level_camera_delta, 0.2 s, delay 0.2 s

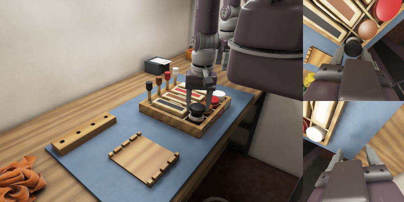R 317 323 880, -1 100 1, -9 -1 100, 70. L 154 365 591, 0 100 0, 98 0 -19, 54. Base. Camera 1276, -1 50 87, 100 2 0

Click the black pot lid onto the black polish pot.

R500500500 L500500500500461500490 B500500500
